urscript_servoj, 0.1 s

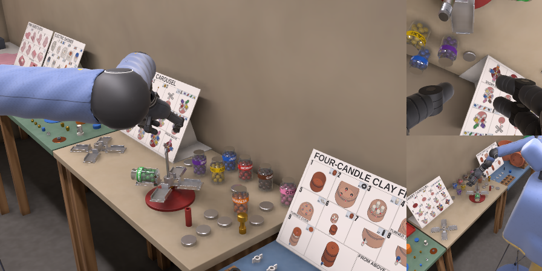R joints 94 61 -103 124 -44 -18 17, 758 -197 225, 50 40 -77, -62 79 0, 52, tips 0 -38 176, 15 37 178, -15 37 178. Torso joints 749. Base. Camera -5 -1582 899, 50 76 -41, 82 -57 -5
servoj([1.6474, 1.0629, -1.7900, 2.1645, -0.7623, -0.3131, 0.2990])
rq_move(168)
set_thumb([0.000, -0.038, 0.176])
set_index([0.015, 0.037, 0.178])
set_middle([-0.015, 0.037, 0.178])
set_torso([0.749])
set_base([0.000, 0.000, 0.0000])

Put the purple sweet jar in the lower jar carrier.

servoj([1.6928, 0.9223, -1.7925, 2.0110, -0.9536, -0.1937, 0.3787])
set_base([0.000, 0.000, 0.0002])
